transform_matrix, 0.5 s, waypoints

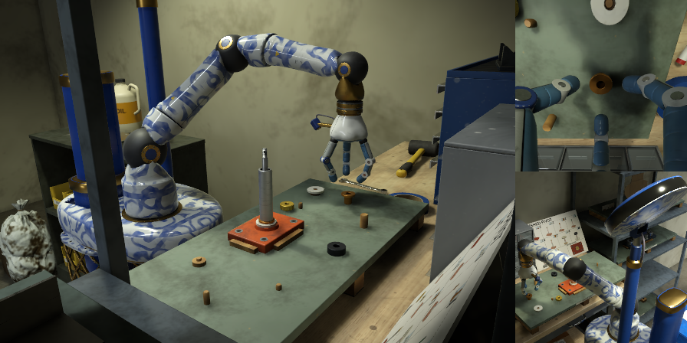R 510 242 132, 0 -1 -100, 52 86 -1, 54, tips 0 -35 146, 30 17 146, -30 18 146. Base. Camera 966 -675 477, -59 74 -31, 79 61 -3
matrix: -0.857 0.516 -0.005 0.510 0.516 0.857 -0.010 0.242 -0.001 -0.011 -1.000 0.132; gripper: 0.054; thumb: 0.000 -0.035 0.146; index: 0.030 0.017 0.146; middle: -0.030 0.018 0.146
base: 0.000 0.000 0.000

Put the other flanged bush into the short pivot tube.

matrix: -0.857 0.516 0.002 0.511 0.516 0.857 -0.004 0.244 -0.004 -0.003 -1.000 0.122; gripper: 0.053; thumb: 0.000 -0.034 0.146; middle: -0.029 0.017 0.146
